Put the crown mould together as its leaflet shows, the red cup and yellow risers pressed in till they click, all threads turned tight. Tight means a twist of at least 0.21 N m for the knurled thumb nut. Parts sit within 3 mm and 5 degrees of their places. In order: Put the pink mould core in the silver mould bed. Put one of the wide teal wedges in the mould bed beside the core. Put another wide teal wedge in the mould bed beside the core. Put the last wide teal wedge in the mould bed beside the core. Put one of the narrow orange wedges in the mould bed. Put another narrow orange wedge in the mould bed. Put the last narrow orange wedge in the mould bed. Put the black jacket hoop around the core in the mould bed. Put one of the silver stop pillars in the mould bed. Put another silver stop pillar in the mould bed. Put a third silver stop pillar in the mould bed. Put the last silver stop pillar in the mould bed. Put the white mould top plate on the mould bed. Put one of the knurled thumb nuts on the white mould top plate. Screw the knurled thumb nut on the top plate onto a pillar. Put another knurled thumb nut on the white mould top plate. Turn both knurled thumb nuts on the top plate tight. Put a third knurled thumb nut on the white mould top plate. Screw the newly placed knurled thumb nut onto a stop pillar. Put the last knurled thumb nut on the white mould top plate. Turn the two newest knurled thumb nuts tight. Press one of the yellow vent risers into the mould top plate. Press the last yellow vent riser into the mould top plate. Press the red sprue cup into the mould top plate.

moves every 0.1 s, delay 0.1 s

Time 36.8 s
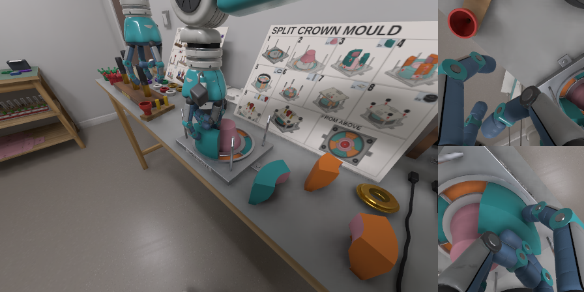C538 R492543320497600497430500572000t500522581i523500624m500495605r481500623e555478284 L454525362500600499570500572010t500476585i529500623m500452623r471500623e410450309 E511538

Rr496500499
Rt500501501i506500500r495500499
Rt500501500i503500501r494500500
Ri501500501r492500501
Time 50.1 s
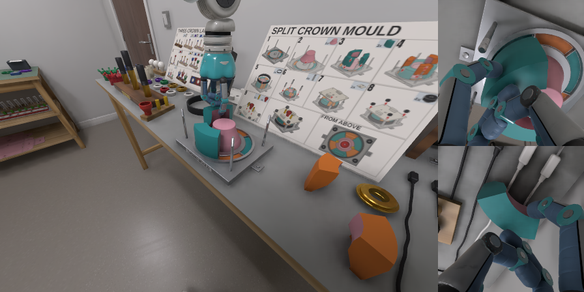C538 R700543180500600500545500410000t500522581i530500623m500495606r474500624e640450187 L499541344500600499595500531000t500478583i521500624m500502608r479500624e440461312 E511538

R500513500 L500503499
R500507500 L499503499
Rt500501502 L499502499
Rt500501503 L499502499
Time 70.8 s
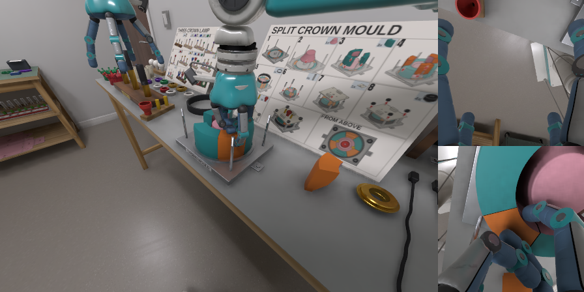C538 R506543316499600504595499532000t500522581i525500624m500495605r475500622e572484284 L446514350500600499595500531126t500573623i573500623m500427623r427500623e396443301 E511538

Rt500501501i500500502
Ri498500501
Ri498500501
Ri498500500
Ri498500499
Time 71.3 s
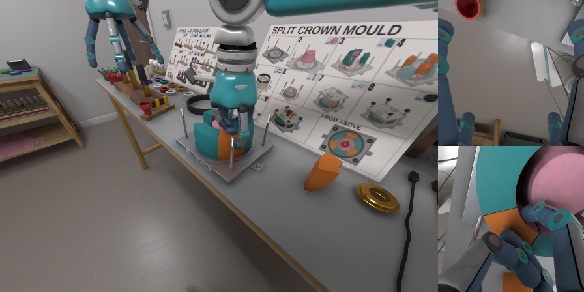C538 R506543316499600504595499532000t500522581i523500625m500495605r471500623e572484284 L446514350500600499595500531126t500573623i573500623m500427623r427500623e396443301 E511538

Rt500501502i499500498
Ri500500498
Rt500501503i501500500
hold
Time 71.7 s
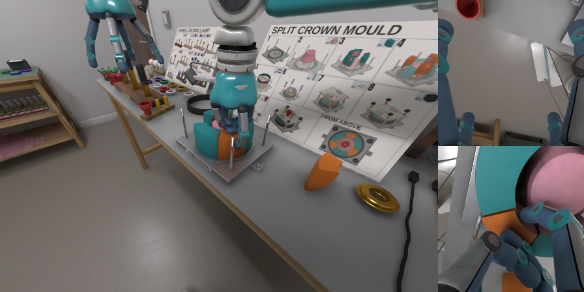C538 R506543316499600504595499532000t500522581i522500623m500495605r471500623e572484284 L446514350500600499595500531126t500573623i573500623m500427623r427500623e396443301 E511538

R500494499
R500486499t500501501
R506481498500501500500
R516481494500503500500
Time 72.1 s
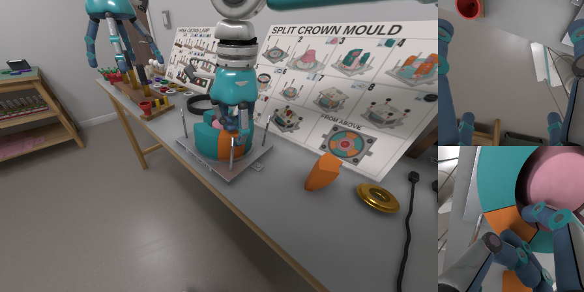C538 R506540316499600504595499532000t500522581i523500624m500495605r471500623e574481284 L446514350500600499595500531126t500573623i573500623m500427623r427500623e396443301 E511538

R529483491500507500500i501500499
R539486488500512500500
R544489486499516500500t500501502i502500499r499500500
R546491485499518500500
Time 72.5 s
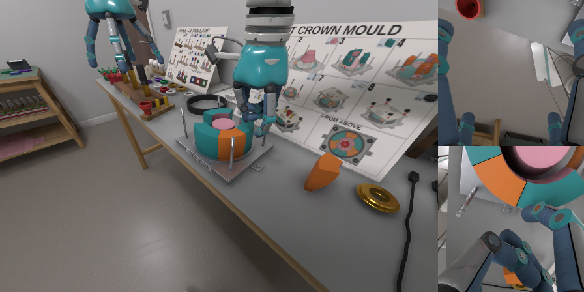C538 R520533312500600504598500518000t500522581i524500624m500495605r471500623e590479281 L446514350500600499595500531126t500573623i573500623m500427623r427500623e396443301 E511538

R547491485499518500500t500501503e544502482
R547491485499518501500t500501504e543500479
R547492485499518500500e542499476
R547493485498518500500t500501501e538496475
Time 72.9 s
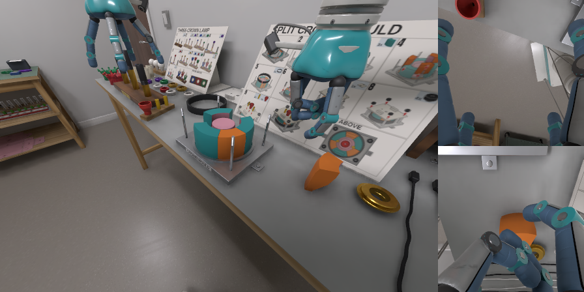C538 R541530306500600503600501490000t500522582i525500623m500495605r470500623e609478272 L446514350500600499595500531126t500573623i573500623m500427623r427500623e396443301 E511538

R547493485498518500500
R547493486499518500500
R545494486499516500500
R543495486499513500500
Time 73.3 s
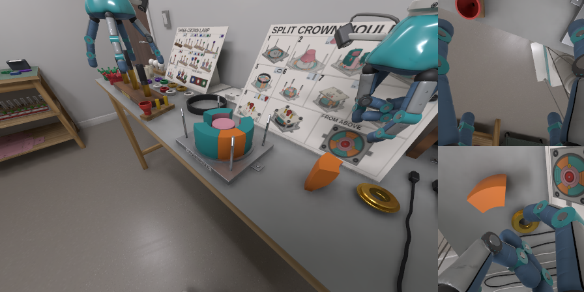C538 R562527300500600501593500464000t500522581i525500623m500495605r470500623e625476258 L446514350500600499595500531126t500573623i573500623m500427623r427500623e396443301 E511538

R536495488499509500500t500501502
R527497491500505499500
R515498495t500501503
R505498498t500501504
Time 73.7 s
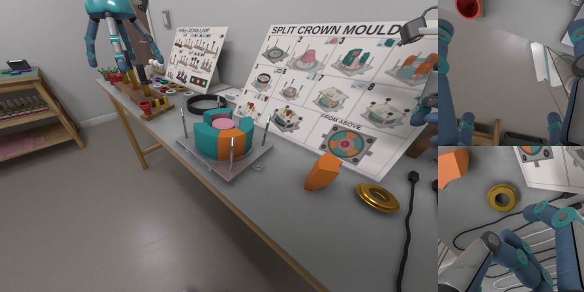C538 R576526295500600500588500453000t500522581i525500623m500495605r470500623e632473249 L446514350500600499595500531126t500573623i573500623m500427623r427500623e396443301 E511538

hold
Rt500501501
R500499499
B499500503
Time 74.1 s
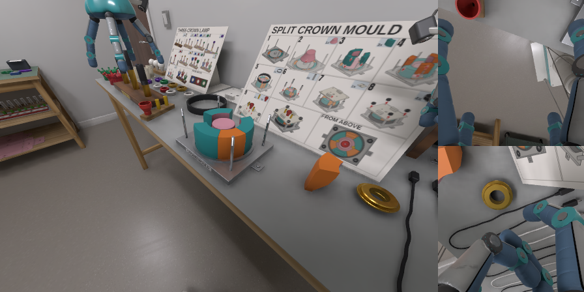C538 R577526295500600500588500453000t500522581i525500623m500495606r470500623e633473248 L446514350500600499595500531126t500573623i573500623m500427623r427500623e396443301 E511538

B495500513
B489500528
R498498498500500500500t500501502 B484500541
L498497497 B480501553
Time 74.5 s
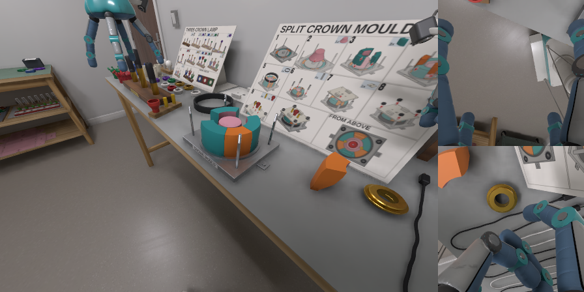C538 R577526295500600500588500453000t500522581i525500623m500495605r470500623e633473248 L446514350500600499595500531126t500573623i573500623m500427623r427500623e396443301 E511538

Rt500501503 L499499499 B476502564
Rt500501504 L499500500 B474503575
R499498500 L499499499 B473504585
Rt500501501 L499499499500499500500 B472505593
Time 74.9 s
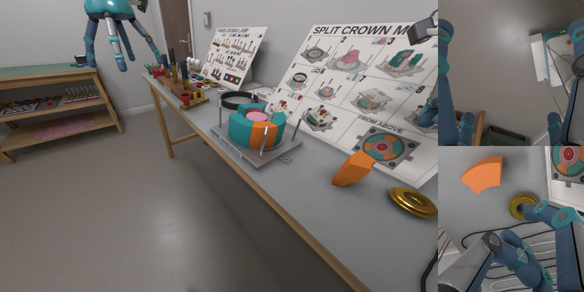C538 R576526296500600500588500453000t500522582i525500623m500495606r470500623e632473249 L445514350500600499595500531126t500573623i573500623m500427623r427500623e395443301 E511538

B473507596
B475509592
B477511585
B481512575
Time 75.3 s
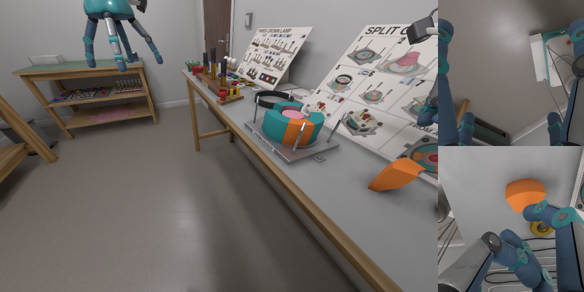C538 R576526296500600500588500453000t500522581i525500623m500495605r470500623e632473249 L445514350500600499595500532126t500573623i573500623m500427623r427500623e395443301 E511538

Rt500501502 B485514563
L501499501 B490516547
R501500500t500501503 B497517530
Rt500501504 L501499501 B508518515
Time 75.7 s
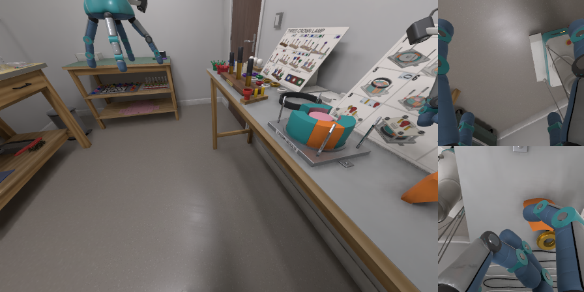C538 R576526296500600500588500453000t500522581i525500623m500495605r470500623e632473249 L445513350500600499595500532126t500573623i573500623m500427623r427500623e395443302 E511538

L500500502500501500500 B520519499
R501500502t500501501 L501501504 B532518487
L503500503 B541517486
L502499500 B550517488
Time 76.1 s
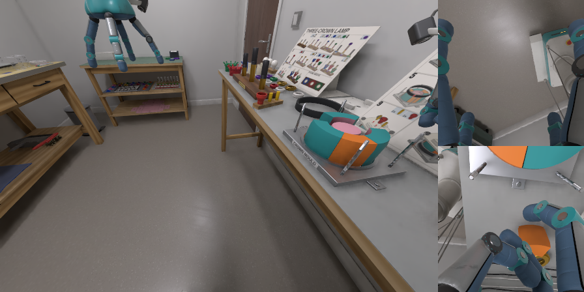C538 R577526295500600500588500453000t500522581i525500623m500495606r470500623e632473248 L446514350500600499595500531126t500573623i573500623m500427623r427500623e396443301 E511538

B556516489
B559516490
Rt500501502 B559515490
B556515490
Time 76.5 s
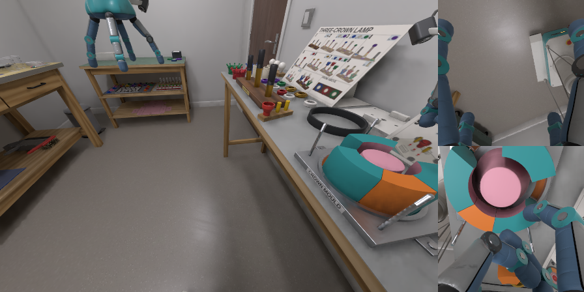C538 R577526295500600500588500453000t500522581i525500623m500495605r470500623e632473248 L446514350500600499595500531126t500573623i573500623m500427623r427500623e396443301 E511538

Rt500501503 B550515488
Rt500501504 B542514485
B531514483
Rt500501501 B519514481
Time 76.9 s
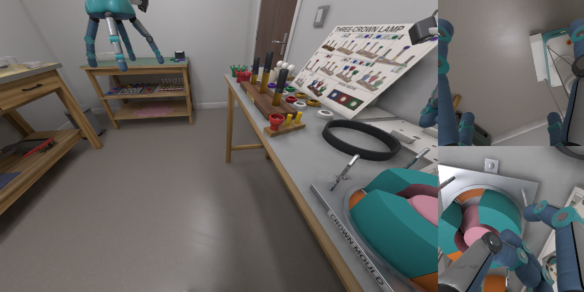C538 R577526295500600499588500453000t500522582i525500623m500495606r470500623e632473248 L446514350500600499595500531126t500573623i573500623m500427623r427500623e395443300 E511538

B507515478
B499515472
B497513475
B498512474
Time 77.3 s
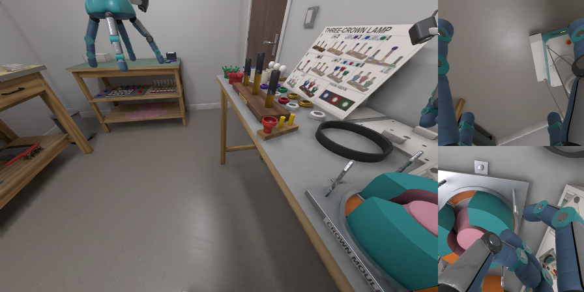C538 R577526295500600500588500453000t500522581i525500623m500495605r470500623e632473249 L446513350500600499595500531126t500573623i573500623m500427623r427500623e396443301 E511538

R499499501t500501502 B499511462
R501499499 L501499500 B498510450
Rt500501503 B498508443
Rt500501504 B499506439
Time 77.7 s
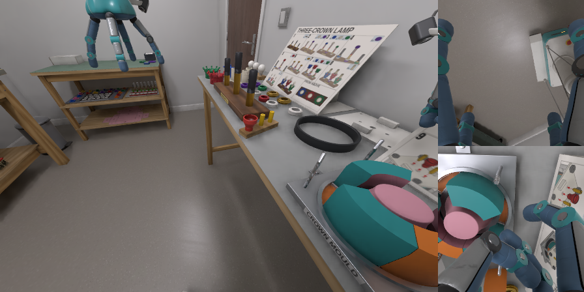C538 R577526295500600500588500453000t500522581i525500623m500495605r470500623e632473249 L446514350500600499595500531126t500573623i573500623m500427623r427500623e396443302 E511538

L500499501 B500504432
R501499500t500501501 B501502426
B502499423
B502496422
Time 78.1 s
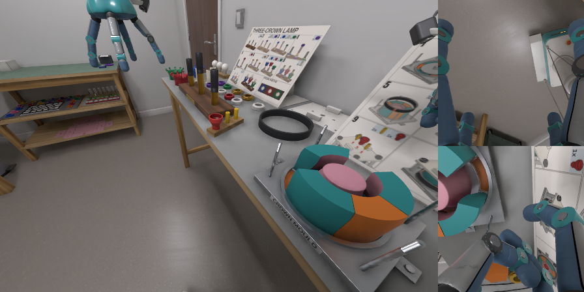C538 R577526295500600500588500453000t500522581i525500623m500495606r470500623e633473248 L446513350500600499595500531126t500573623i573500623m500427623r427500623e396443302 E511538

B503494423
B504491428
Rt500501502 L501499500 B504488432
B504486439
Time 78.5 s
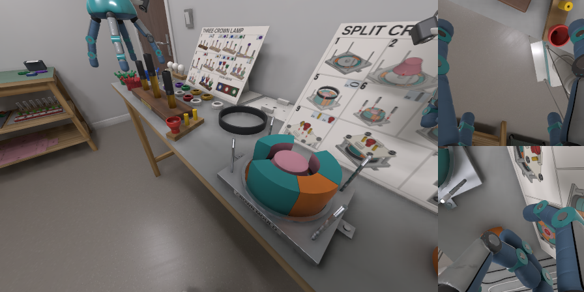C538 R577526295500600500588500453000t500522581i525500623m500495605r470500623e633473248 L446514350500600499595500531126t500573623i573500623m500427623r427500623e396443302 E511538

Rt500501503 B504483449
Rt500501504 B502481462
B501479470
Rt500501501 L498498498 B500478473
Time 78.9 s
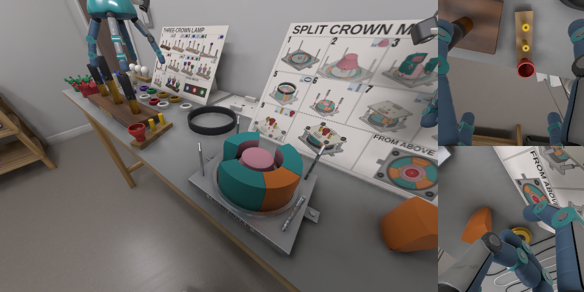C538 R577526295500600500588500453000t500522582i525500623m500495606r470500623e633473248 L446514350500600499595500531126t500573623i573500623m500427623r427500623e396443301 E511538

B499476483
R499499500 L499499499 B498475492
L498499498
hold
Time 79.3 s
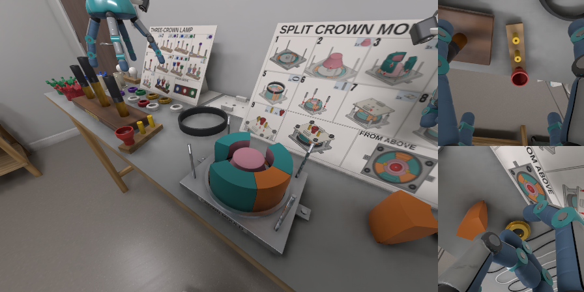C538 R577526295500600500588500453000t500522581i525500623m500495605r470500623e633473248 L446514350500600499595500531126t500573623i573500623m500427623r427500623e396443301 E511538

Rt500501502
hold
Rt500501503
Rt500501504
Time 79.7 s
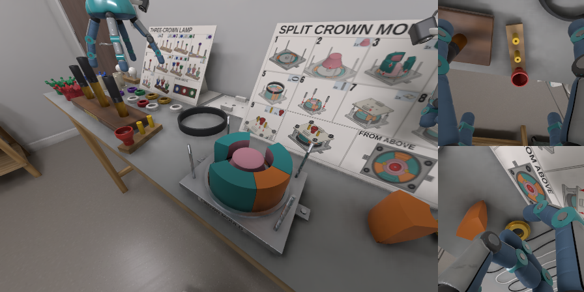C538 R577526295500600500588500453000t500522581i525500623m500495605r470500623e633473248 L446514350500600499595500531126t500573623i573500623m500427623r427500623e396443301 E511538

hold
Rt500501501
hold
B500500500
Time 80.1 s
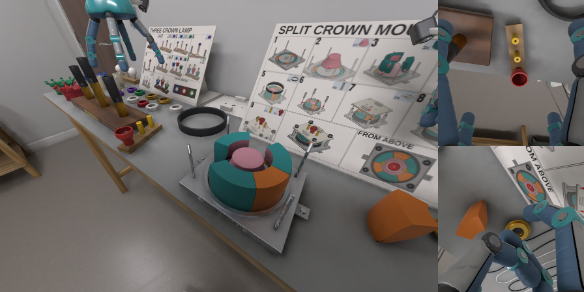C538 R577526295500600500588500453000t500522581i525500623m500495606r470500623e633473248 L446514350500600499595500531126t500573623i573500623m500427623r427500623e396443301 E511538

R497500494500495500500
R493503489500488500500
R489504483500477500500t500501502
R488506480500466500500
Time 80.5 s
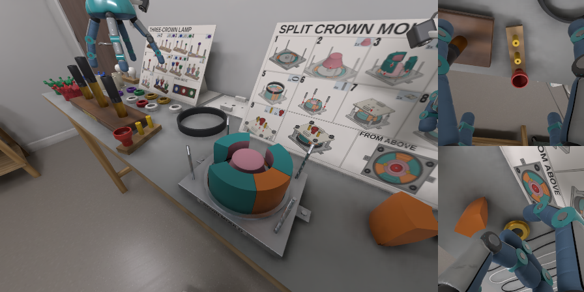C538 R574527291500600500596500471000t500522581i525500623m500495605r470500623e633474248 L446514350500600499595500531126t500573623i573500623m500427623r427500623e396443301 E511538

R489508482500461500500t500501503
R489509484499461500500t500501504
R489509483499461500500
R489509482500460500500t500501501
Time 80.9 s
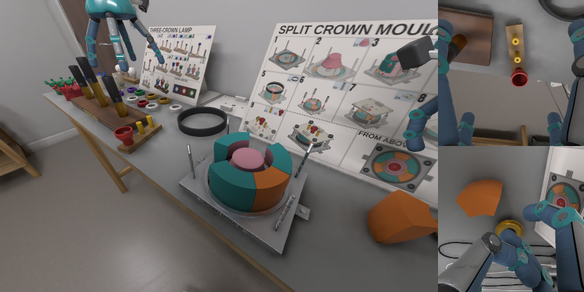C538 R569532284501600500595500530000t500522582i525500623m500495606r470500623e632476248 L446514350500600499595500531126t500573623i573500623m500427623r427500623e396443301 E511538

R490510483500461500500
R491512485499462500500
R493514489499470501500
R495514492500482501500
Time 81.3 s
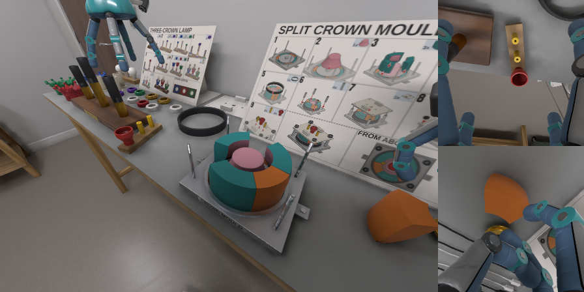C538 R566538278500600499566500575000t500522581i525500623m500495605r470500623e632479248 L446514350500600499595500531126t500573623i573500623m500427623r427500623e396443301 E511538

R498509496500492500500t500501502
hold
Rt500501503
Rt500501504
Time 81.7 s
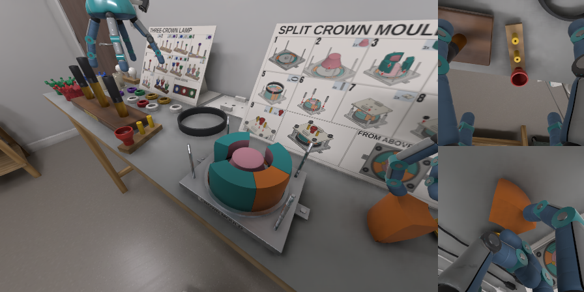C538 R565540277500600499560500580000t500522581i525500623m500495605r470500623e632481248 L446514350500600499595500531126t500573623i573500623m500427623r427500623e396443301 E511538

R500499499
R499504499t500501501
R498510499
R499512499
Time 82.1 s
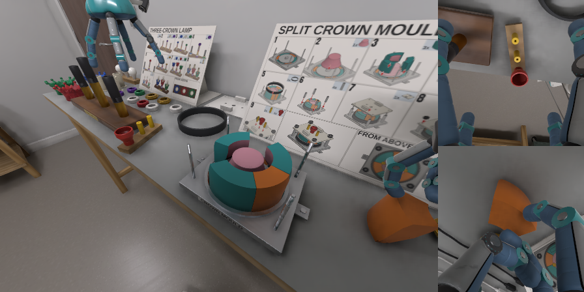C538 R565543277500600499561500579000t500522581i525500623m500495606r470500623e631482249 L446514350500600499595500531126t500573623i573500623m500427623r427500623e396443301 E511538

R500511499
R500507499
Rt500501502
hold
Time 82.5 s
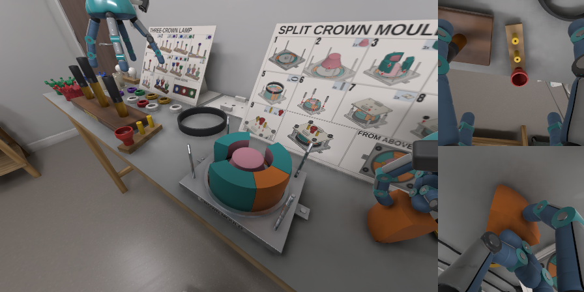C538 R565546277500600499561500579000t500522581i525500623m500495605r470500623e631485248 L446514350500600499595500531126t500573623i573500623m500427623r427500623e396443301 E511538

Rt500501503
Rt500501504i495500500r505500500
R500499499r505500501
Rt500501501r505500501
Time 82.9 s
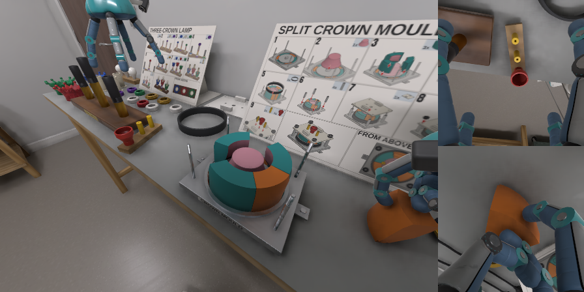C538 R565546277500600499561500579000t500522582i522500623m500495606r473500624e631485248 L446514350500600499595500531126t500573623i573500623m500427623r427500623e396443301 E511538

Rr506500500
Rr506500499
hold
Rr506500498
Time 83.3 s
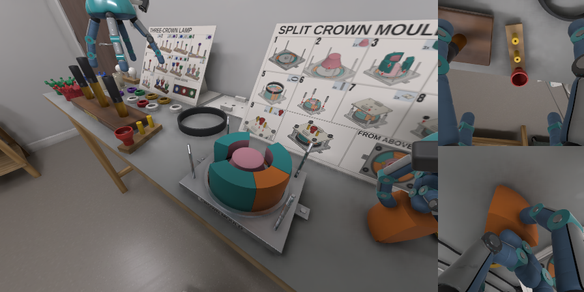C538 R565547277500600499561500579000t500522581i521500624m500495605r477500624e631485248 L446514350500600499595500531126t500573623i573500623m500427623r427500623e396443301 E511538

Rt500501502i497500499r508500498
Ri496500498r509500497
Rt500501503i494500497
Rt500501504i492500497r508500497
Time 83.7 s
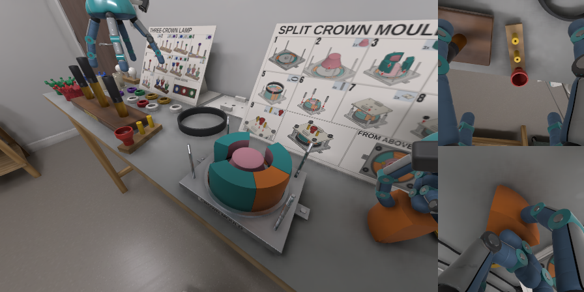C538 R565547277500600499561500579000t500522581i522500624m500495605r480500623e631485248 L446514350500600499595500531126t500573623i573500623m500427623r427500623e396443301 E511538

Ri490500496
hold
R500498499
R499491499
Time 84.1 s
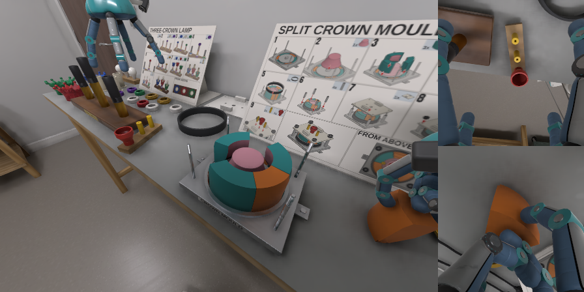C538 R565547277500600499561500579000t500522582i522500623m500495606r480500623e631485248 L446514350500600499595500531126t500573623i573500623m500427623r427500623e396443301 E511538

R498481500
R492471503501498500500
R484464505500495500500
R473464508500493500500e480483529
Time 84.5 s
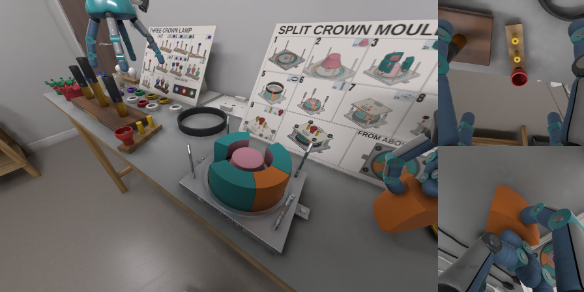C538 R561535278500600500558500582000t500522581i522500623m500495606r480500623e629479253 L446514350500600499595500531126t500573623i573500623m500427623r427500623e396443301 E511538

R464470512500492500500
R458478515500491500500
R455483516500491500500
R454487516500491500500
